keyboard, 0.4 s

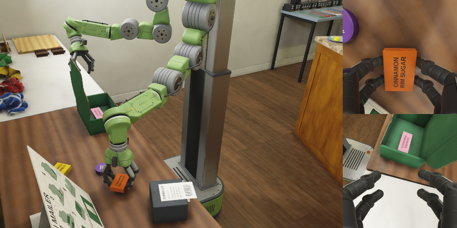R -437 635 1536, 30 77 -57, -71 -22 -67, 59, tips 18 -38 147, 18 38 147, -18 38 146, -18 -37 147. L -157 769 848, 0 100 0, 98 1 -20, 45, tips 18 30 146, 18 -31 146, -18 -31 146, -18 30 146. Base. Camera 800, 2 50 87, 100 -3 0

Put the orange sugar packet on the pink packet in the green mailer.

L> a13 r52 w48 q4 x15
